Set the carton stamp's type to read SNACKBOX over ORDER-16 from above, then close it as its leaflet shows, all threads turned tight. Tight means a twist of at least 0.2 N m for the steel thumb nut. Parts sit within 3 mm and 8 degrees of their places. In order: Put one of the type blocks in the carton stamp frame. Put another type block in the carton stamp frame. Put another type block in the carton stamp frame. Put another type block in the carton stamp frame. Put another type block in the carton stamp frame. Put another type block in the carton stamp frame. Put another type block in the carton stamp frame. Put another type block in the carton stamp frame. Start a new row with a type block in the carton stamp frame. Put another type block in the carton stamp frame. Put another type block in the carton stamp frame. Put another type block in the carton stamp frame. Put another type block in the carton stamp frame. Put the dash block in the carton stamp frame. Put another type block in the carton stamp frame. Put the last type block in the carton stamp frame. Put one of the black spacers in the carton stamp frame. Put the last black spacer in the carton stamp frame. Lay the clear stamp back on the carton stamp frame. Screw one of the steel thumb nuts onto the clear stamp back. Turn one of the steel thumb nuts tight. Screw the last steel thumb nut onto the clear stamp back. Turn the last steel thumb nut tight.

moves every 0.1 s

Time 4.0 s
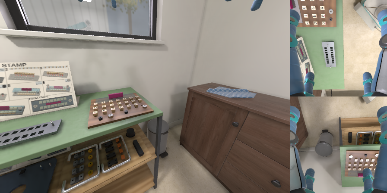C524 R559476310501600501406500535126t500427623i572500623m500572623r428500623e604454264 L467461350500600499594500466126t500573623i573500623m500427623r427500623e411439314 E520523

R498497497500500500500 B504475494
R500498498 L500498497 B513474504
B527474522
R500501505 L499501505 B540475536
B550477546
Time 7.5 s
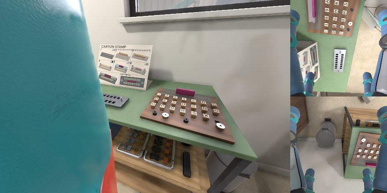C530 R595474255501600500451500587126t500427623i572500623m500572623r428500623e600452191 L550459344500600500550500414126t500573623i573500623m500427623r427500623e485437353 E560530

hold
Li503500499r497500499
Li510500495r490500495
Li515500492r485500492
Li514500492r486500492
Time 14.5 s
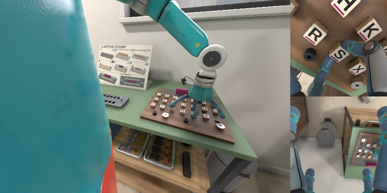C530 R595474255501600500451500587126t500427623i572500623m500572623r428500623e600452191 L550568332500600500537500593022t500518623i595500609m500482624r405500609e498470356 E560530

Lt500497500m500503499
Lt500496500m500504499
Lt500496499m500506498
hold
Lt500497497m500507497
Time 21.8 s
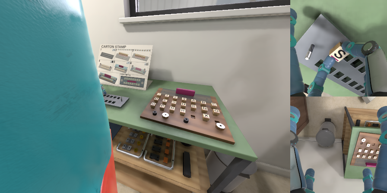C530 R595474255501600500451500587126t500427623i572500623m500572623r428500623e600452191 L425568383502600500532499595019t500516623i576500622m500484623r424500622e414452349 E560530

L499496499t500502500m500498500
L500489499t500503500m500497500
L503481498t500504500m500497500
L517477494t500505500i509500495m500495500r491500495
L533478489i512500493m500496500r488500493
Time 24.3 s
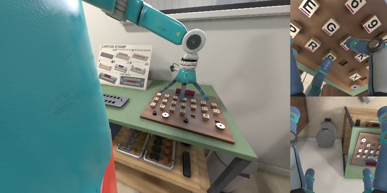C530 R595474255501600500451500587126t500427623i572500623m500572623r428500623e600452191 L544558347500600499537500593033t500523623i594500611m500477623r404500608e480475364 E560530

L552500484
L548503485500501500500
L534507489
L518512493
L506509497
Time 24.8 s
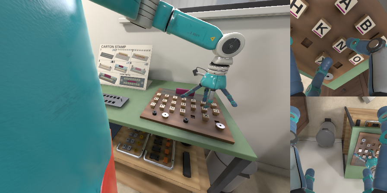C530 R595474255501600500451500587126t500427623i572500623m500572623r428500623e600452191 L564561341500600499537501593033t500523623i594500611m500477623r404500608e499481355 E560530

L501503499
hold
hold
hold
hold
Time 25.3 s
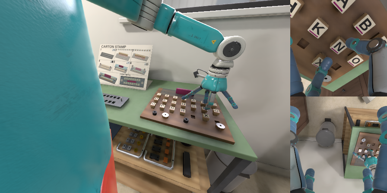C530 R595474255501600500451500587126t500427623i572500623m500572623r428500623e600452191 L566563340500600500537500593033t500523623i594500611m500477623r404500608e500482355 E560530

L498498500
hold
L498498500
L499498500
hold
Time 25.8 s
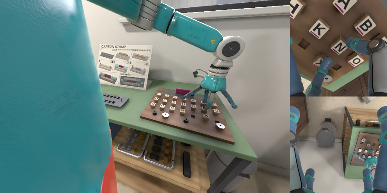C530 R595474255501600500451500587126t500427623i572500623m500572623r428500623e600452191 L565562341500600500537500593033t500523623i594500611m500477623r404500608e500482355 E560530

hold
L500505499
L500511500
L499512500
L500508500
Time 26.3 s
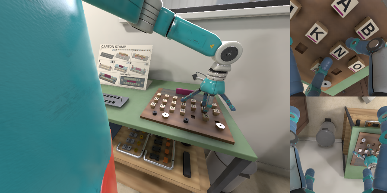C530 R595474255501600500451500587126t500427623i572500623m500572623r428500623e600452191 L565566341500600500537500593033t500523623i594500611m500477623r404500608e500484354 E560530

L499505499
L499501499
hold
hold
hold
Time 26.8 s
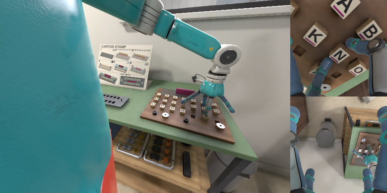C530 R595474255501600500451500587126t500427623i572500623m500572623r428500623e600452191 L565568341500600500537500593033t500523623i594500611m500477623r404500608e501485354 E560530

Lt500494500i503500497m500504501r498500498
hold
Lm500505500
Lm500505499
Lt500499500
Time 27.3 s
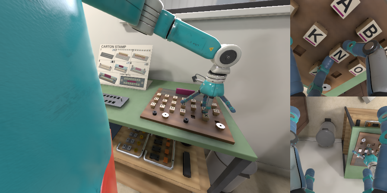C530 R595474255501600500451500587126t500427623i572500623m500572623r428500623e600452191 L565568341500600500537500593023t500517623i594500611m500481624r402500606e501485354 E560530

hold
Lt500498500m500504499
Lt500497500m500505499
Lt500496500m500506499
Lt500496499
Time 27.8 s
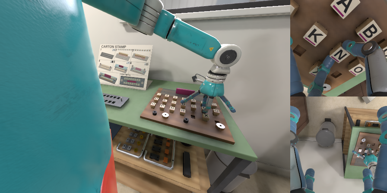C530 R595474255501600500451500587126t500427623i572500623m500572623r428500623e600452191 L565568341500600500537500593021t500517624i594500611m500483624r402500606e501485354 E560530

Lt500496498m500507498
Lt500496497m500507497
Lt500495498i502500498r502500502
Lt500489495i500500499m500516492r504500504
L499498499t500483491i498500502m500524486r505500504
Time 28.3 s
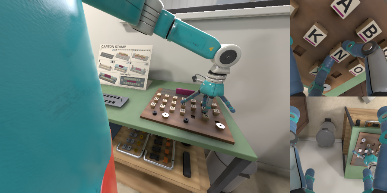C530 R595474255501600500451500587126t500427623i572500623m500572623r428500623e600452191 L565568341500600500537500593020t500516624i593500611m500483624r403500608e500485354 E560530

L499497499t500481490i496500503m500527484r505500504
L499495500i495500504m500526484r505500504
L499488500i495500503r505500504
L497480500i495500503r505500504
L488471503i496500503r505500504
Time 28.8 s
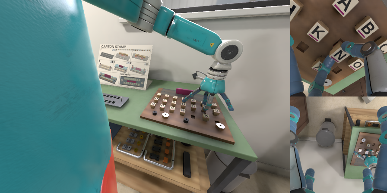C530 R595474255501600500451500587126t500427623i572500623m500572623r428500623e600452191 L565564341500600499537500593018t500515623i586500617m500484624r410500614e499482355 E560530

L475466507501499500500i494500503r506500504
L459476512
L449490515i498500501r506500504
L444498516i496500502r506500503
L444499516499499500500
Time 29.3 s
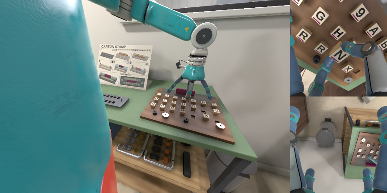C530 R595474255501600500451500587126t500427623i572500623m500572623r428500623e600452191 L544554347500600501536499593018t500515623i581500619m500484624r418500619e479473364 E560530

L444499516
L444499516i497500501r504500502
L444499516
L444499516500499501500
L444499516
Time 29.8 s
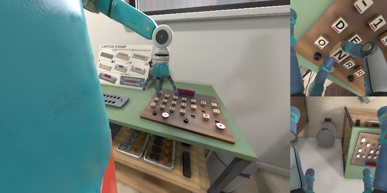C530 R595474255501600500451500587126t500427623i572500623m500572623r428500623e600452191 L514554356500600500535500594018t500515623i576500622m500484624r423500621e451467366 E560530

L444499516
L444499516500499500500
L445500516
L445500516
L444499517
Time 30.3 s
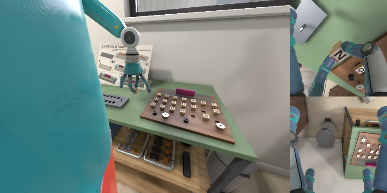C530 R595474255501600500451500587126t500427623i572500623m500572623r428500623e600452191 L484555365500600500534500594018t500515623i576500622m500484624r424500622e427457358 E560530

L444499516500499500500
L444499516
L444499516
L444499517500499500500e480488480
L444499517e482491482
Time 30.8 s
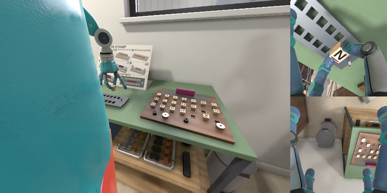C530 R595474255501600500451500587126t500427623i572500623m500572623r428500623e600452191 L454554374500600500533500595018t500515623i576500622m500484624r424500622e414448347 E560530

L446500516e487493486
L448506515e493497492
L455512513
L472517508
L488519503
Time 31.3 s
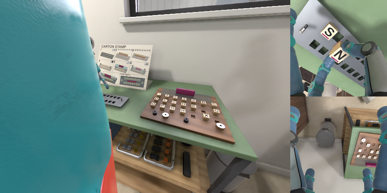C530 R595474255501600500451500587126t500427623i572500623m500572623r428500623e600452191 L431559381500600500532500595018t500515623i576500621m500484624r424500622e410447344 E560530

L498512501
L500504500500499500500
hold
hold
hold
hold
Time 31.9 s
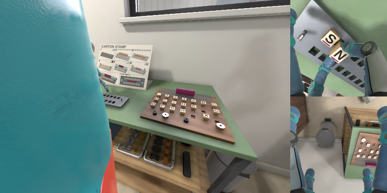C530 R595474255501600500451500587126t500427623i572500623m500572623r428500623e600452191 L430563382500600500531500595018t500515623i576500621m500484624r424500622e412449346 E560530

hold
L501499499
hold
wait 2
L499500500
L499502500
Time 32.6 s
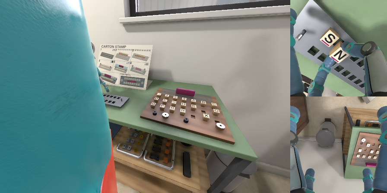C530 R595474255501600500451500587126t500427623i572500623m500572623r428500623e600452191 L430563382500600500532500595018t500515623i576500621m500484624r424500622e412449346 E560530

L500504500
L500505500
L499505500
L499505500
L500505499
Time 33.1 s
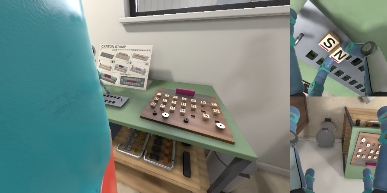C530 R595474255501600500451500587126t500427623i572500623m500572623r428500623e600452191 L430566382500600500532500595018t500515623i576500621m500484624r424500622e414450348 E560530

L500504499
L500504500
hold
hold
hold
Lt500488494m500520489
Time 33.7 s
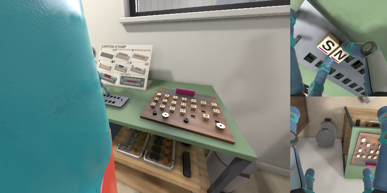C530 R595474255501600500451500587126t500427623i572500623m500572623r428500623e600452191 L431568382500600500531500595018t500515623i576500621m500484624r424500622e415452350 E560530

L499498500t500496499m500506498
L499497500t500501500m500499500
L500496500t500502500m500498500
L501489499t500503499m500497499
L503482499t500504499i501500499m500496499r499500499
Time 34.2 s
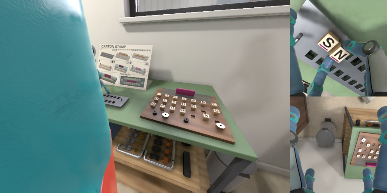C530 R595474255501600500451500587126t500427623i572500623m500572623r428500623e600452191 L431565382500600500531500595024t500518623i576500621m500481624r424500622e414450348 E560530

L516477496t500506499i510500495m500494499r489500494
L532477493500501500500i512500493m500495500r488500493
L546484491t500503500i515500491m500497500r489500493
L553494490500501501500i512500492m500499500r489500492
L556499490
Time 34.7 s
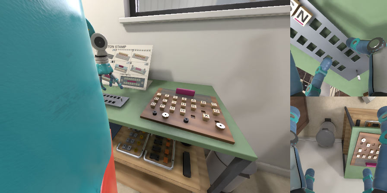C530 R595474255501600500451500587126t500427623i572500623m500572623r428500623e600452191 L452558377499600500533500594034t500524623i593500612m500476623r410500613e414449348 E560530

L555499490i505500496r493500494
L556498489500501499500r496500497
L556498488
L556499489i501500499
L554499489500501500500e532515519
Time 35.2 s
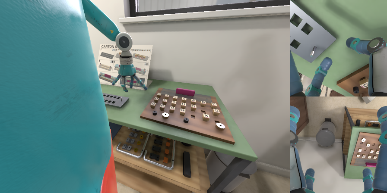C530 R595474255501600500451500587126t500427623i572500623m500572623r428500623e600452191 L482558372500600500534500594034t500524623i596500609m500476623r404500609e426457358 E560530

L554498490
L555498490i501500499
L555499489
L555498489500501500500
L555498489
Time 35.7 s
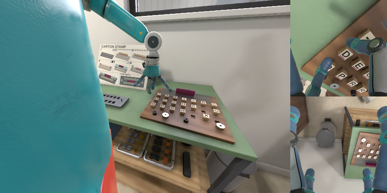C530 R595474255501600500451500587126t500427623i572500623m500572623r428500623e600452191 L512558366499600500535500594034t500524623i595500610m500476623r404500609e448466366 E560530

L555498489
L555499489500501499500e548511501
L556499489
L555498489
L554498488501501500500
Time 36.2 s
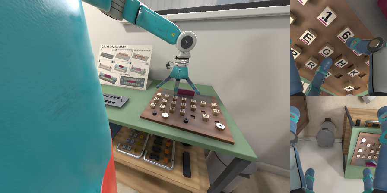C530 R595474255501600500451500587126t500427623i572500623m500572623r428500623e600452191 L542558360500600500536500593034t500524623i595500610m500476623r404500609e474473366 E560530

L552500489
L547503490
L534508493
L518512496
L506509499
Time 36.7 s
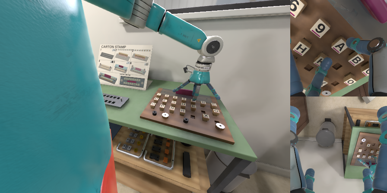C530 R595474255501600500451500587126t500427623i572500623m500572623r428500623e600452191 L560563357499600500537500593034t500524623i595500610m500476623r404500609e493480359 E560530

hold
hold
L499498499
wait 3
L499498500
hold
hold
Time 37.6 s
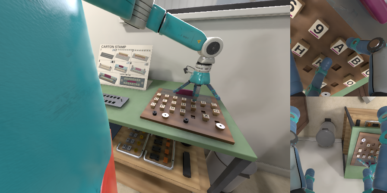C530 R595474255501600500451500587126t500427623i572500623m500572623r428500623e600452191 L560563357500600500537500593034t500524623i595500610m500476623r404500609e494480358 E560530

L499504499
L499510499
L499512500
L500510500
L499505499
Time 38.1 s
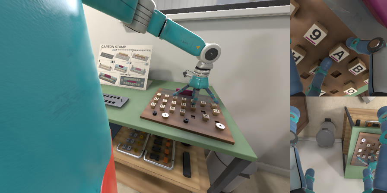C530 R595474255501600500451500587126t500427623i572500623m500572623r428500623e600452191 L560568357500600500537500593034t500524623i595500610m500476623r404500609e495483358 E560530

L499500499
hold
hold
Lt500493500i503500497m500504501r497500497
hold
Lm500505500
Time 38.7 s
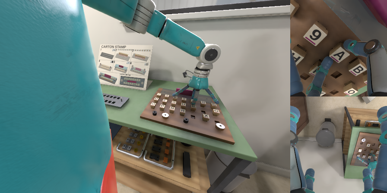C530 R595474255501600500451500587126t500427623i572500623m500572623r428500623e600452191 L560568357500600500537500593028t500519623i595500609m500478624r402500607e495483358 E560530

Li503500497m500505499r499500499
Lm500504499
Li503500497
Lt500499500m500504499
Lt500498500i503500497m500505499
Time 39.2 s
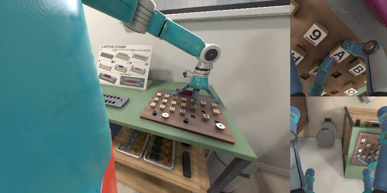C530 R595474255501600500451500587126t500427623i572500623m500572623r428500623e600452191 L560568357500600500537500593022t500518623i596500609m500482623r401500606e495483358 E560530

Lt500497500m500506499
Lt500496500i503500497m500506499
Lt500496499i503500497m500506498
Lt500495498i503500497m500506497
hold
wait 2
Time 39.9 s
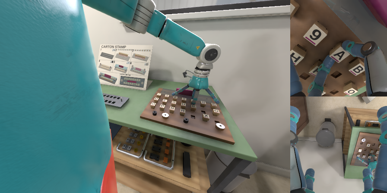C530 R595474255501600500451500587126t500427623i572500623m500572623r428500623e600452191 L560568357500600500537500593020t500516624i599500606m500483624r401500606e495483358 E560530

L499500499
hold
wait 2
L500499500t500493497i497500503m500510496r504500503
L500498500t500486493i494500505m500519490r505500504
Lt500481489i493500506m500526484r505500504
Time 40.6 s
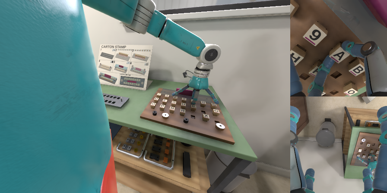C530 R595474255501600500451500587126t500427623i572500623m500572623r428500623e600452191 L560568357500600501537500593019t500516624i597500608m500483624r404500609e495484358 E560530

L499496500i494500505r505500504
L499488500t500483490i495500504r505500504
L497480500i495500504r505500504
L488470501i495500504r505500504
L475467503499500500500i494500504r506500504
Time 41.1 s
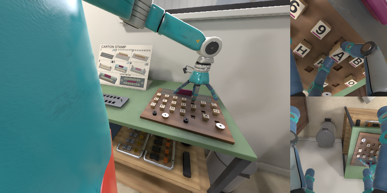C530 R595474255501600500451500587126t500427623i572500623m500572623r428500623e600452191 L558561357500600501537500593018t500515623i588500615m500483623r411500614e491479360 E560530

L460476507
L448490509i496500503r506500503
Re500500499 L443498510500499500500i496500503r506500503e451485511
L444499510
L444499510i500500499r503500502
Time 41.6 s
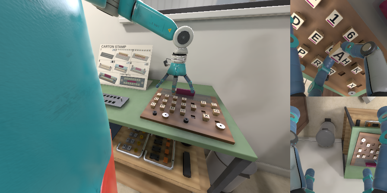C530 R595474255501600500451500587126t500427623i572500623m500572623r428500623e600452191 L533555362501600500536500593018t500515623i582500619m500483623r419500618e467469366 E560530

L442499510500499501500
L443499510r502500502
L443499510r503500502
L444499510r504500502
L444499510499499500500
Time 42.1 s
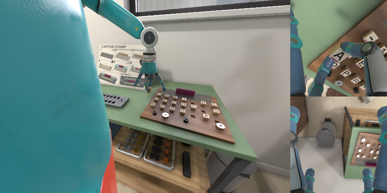C530 R595474255501600500451500587126t500427623i572500623m500572623r428500623e600452191 L505555367500600500535500594018t500515623i580500620m500483623r421500620e441462364 E560530

L444499510
L444499509500499500500
L444499509
L444499510
L443500510
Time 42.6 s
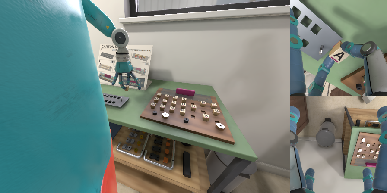C530 R595474255501600500451500587126t500427623i572500623m500572623r428500623e600452191 L472555373500600500534500594018t500515623i580500621m500483623r424500621e421453354 E560530

L444499510500499500500
L443499510
L445500510500499500500e482491482
L448506509
L456513508
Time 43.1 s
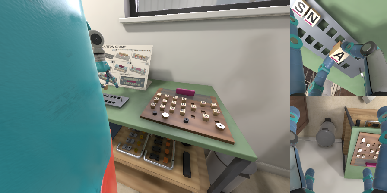C530 R595474255501600500451500587126t500427623i572500623m500572623r428500623e600452191 L443556379501600500532500595018t500515623i580500621m500483623r424500621e411447344 E560530

L472518505
L489519502
L498512500
hold
hold
